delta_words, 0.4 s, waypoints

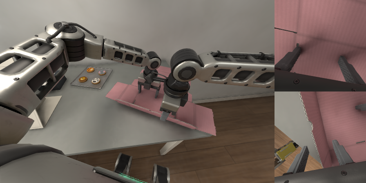R 113 327 193, 0 100 0, 39 0 92, 57. L 63 406 357, 0 100 0, 92 0 -39, 90. Base. Head 15 48. Camera 421, 0 74 68, 100 0 0

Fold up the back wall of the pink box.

R right 40 up 29 near 11 cw 20 tipleft 1 open 19 L down 9 tipaway 0 open 1 B500500500
